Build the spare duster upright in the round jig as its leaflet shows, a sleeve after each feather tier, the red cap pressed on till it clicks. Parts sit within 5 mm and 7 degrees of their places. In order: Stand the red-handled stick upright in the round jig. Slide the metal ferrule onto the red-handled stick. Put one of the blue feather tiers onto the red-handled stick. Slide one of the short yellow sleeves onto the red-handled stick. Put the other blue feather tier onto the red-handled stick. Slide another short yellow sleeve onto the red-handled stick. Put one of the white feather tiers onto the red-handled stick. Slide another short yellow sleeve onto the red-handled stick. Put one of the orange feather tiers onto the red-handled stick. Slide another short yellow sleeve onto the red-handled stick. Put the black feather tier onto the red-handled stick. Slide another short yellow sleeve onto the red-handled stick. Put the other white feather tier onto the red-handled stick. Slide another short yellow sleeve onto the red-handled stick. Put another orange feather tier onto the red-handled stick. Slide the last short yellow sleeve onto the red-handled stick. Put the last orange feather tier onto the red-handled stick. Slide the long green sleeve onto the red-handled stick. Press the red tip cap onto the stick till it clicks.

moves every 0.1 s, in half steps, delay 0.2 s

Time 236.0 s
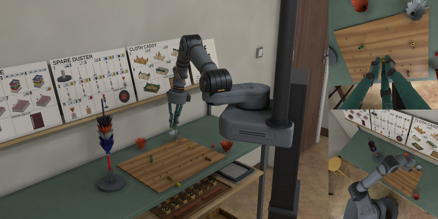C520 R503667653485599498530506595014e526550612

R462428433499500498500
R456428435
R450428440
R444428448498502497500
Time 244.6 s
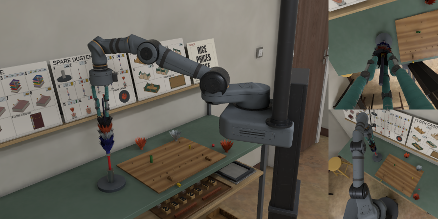C520 R425622597497600498532502595031e482554578

R548508584499500498540
R558524577500500500540
R566538570500500500540
R572544563501500502540
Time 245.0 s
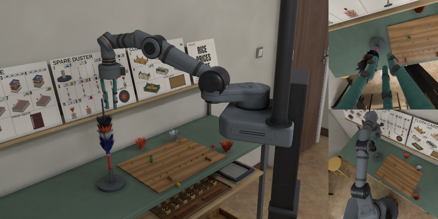C520 R435623615498600498532503595037e488550587

R574546564503500500540
R574548561503500500540
R572548563502502499536
R572548563502502499500
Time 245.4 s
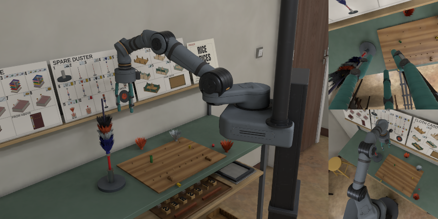C520 R451634628497600498532503595071e497548592

R572548566e533518532
R574548564503500500500
R574548564
R572550566504504502500
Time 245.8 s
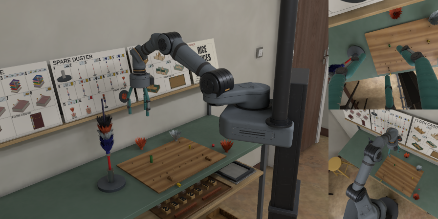C520 R466644642496600499533502594098e504551600

R567552569507506502500
R564554569509508505500
R561554571513508507500
R558556574515510509500
